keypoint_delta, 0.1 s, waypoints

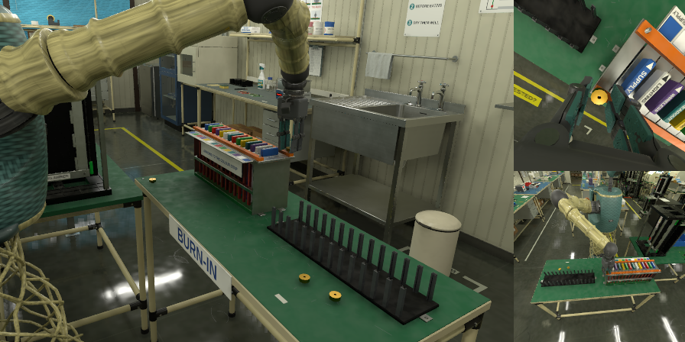R 117 316 1223, 0 100 0, -78 0 63, 32. Base. Camera 538, 1 32 95, 100 -4 0

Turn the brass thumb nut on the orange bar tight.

R500502500500500500500500500 B500500500
